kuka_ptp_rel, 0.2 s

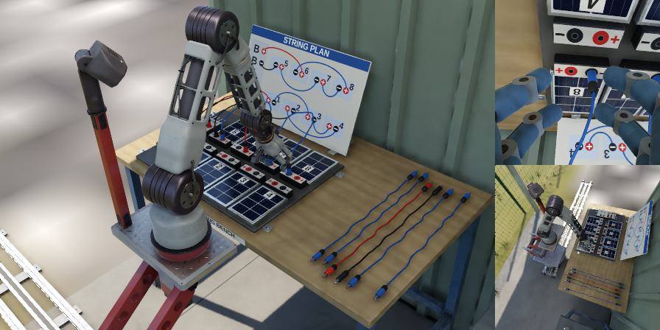R joints -8 25 136 4 -6 -94, 702 67 169, 42 5 -91, -14 99 -1, 43, tips 18 -29 147, 18 30 147, -18 23 146, -18 -23 146. Torso joints 513. Camera -415 -1007 1267, 55 60 -58, 71 -70 -6

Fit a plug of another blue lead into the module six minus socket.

PTP_REL {A1 4.71, A2 -3.04, A3 -1.58, A4 0.89, A5 13.48, A6 -4.60}
GRIP(43.1)
